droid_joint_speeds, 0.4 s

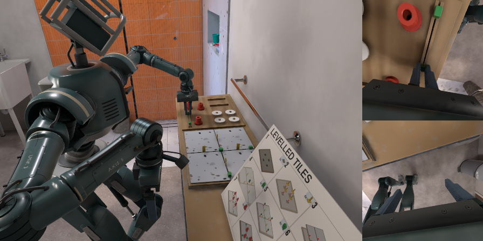R joints 65 75 -59 134 90 -99 48, 319 -286 129, -1 0 -100, 16 -99 0, 110. L joints 68 96 -85 117 83 -74 -56, 315 452 33, 0 1 -100, -98 -20 -1, 12. Torso joints 366. Base. Camera 494 -786 635, -16 87 -46, 99 15 -5

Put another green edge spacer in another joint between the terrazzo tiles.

[0.00, 0.00, 0.00, 0.00, 0.00, 0.00, 0.00, 0.00, 0.03, 0.02, 0.05, 0.02, 0.04, -0.07, -0.01, 1.00, 0.000, 0.000, 0.000, 0.000]
